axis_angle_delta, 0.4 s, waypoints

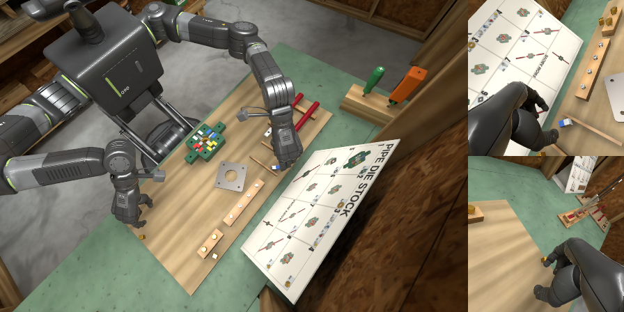R 491 -294 90, -1 1 -100, 43 -90 -1, 22, tips 15 22 125, 15 73 126, 6 44 74, -10 41 66, -22 39 60. L 705 91 89, 0 0 -100, -81 58 0, 22, tips 15 -21 125, 15 -72 126, 6 -44 75, -10 -40 67, -22 -39 60. Base. Camera 819 -164 742, -33 25 -91, 76 64 -10

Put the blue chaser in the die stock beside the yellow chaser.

right position: 1.2 -6.7 -0.3; rotation: 0.01 -0.02 1.00 27.2; gripper: 2.1; thumb: 0.0 0.0 0.0; index: 0.0 0.0 0.0; middle: 0.0 -0.1 -0.1; little: 0.0 0.0 0.0
left position: 0.0 -0.1 0.0; gripper: 2.2; thumb: 0.0 0.0 0.0; index: -0.1 0.0 0.0; middle: 0.0 0.0 0.0; ring: 0.0 0.0 0.0; little: 0.1 0.0 0.1
base: 0.0 0.0 0.0
